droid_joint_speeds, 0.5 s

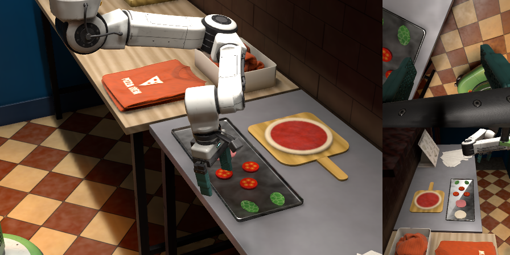R joints -23 79 98 116 -68 -91 118, 665 -209 196, 17 4 -99, -52 -84 -12, 94. Torso joints 520. Base. Camera 601 -1506 1128, 0 86 -52, 100 -1 -1

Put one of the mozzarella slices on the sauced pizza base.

[0.00, 0.00, 0.00, 0.00, 0.00, 0.00, -0.01, 0.00, 0.000, 0.075, 0.030, -0.004]
